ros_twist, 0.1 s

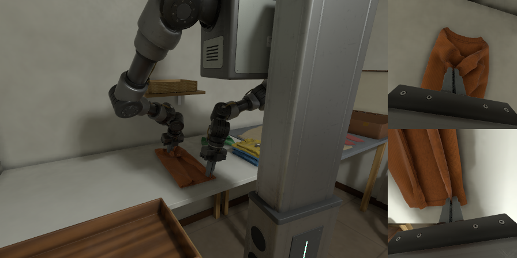R 263 74 784, 0 21 -98, 15 -97 -21, 3. L 546 182 800, 47 8 -88, 16 -99 0, 3. Base. Camera -457 418 1234, 90 -34 -29, -35 -94 0

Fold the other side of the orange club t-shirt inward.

right_twist: {linear: {x: 0.000, y: 0.000, z: 0.000}, angular: {x: 0.00, y: 0.00, z: 0.00}}
right_gripper: {position: 0.000}
left_twist: {linear: {x: 0.002, y: 0.002, z: -0.003}, angular: {x: -0.04, y: 0.12, z: 0.07}}
left_gripper: {position: 0.000}
cmd_vel: {linear: {x: 0.000, y: 0.000}, angular: {z: 0.00}}
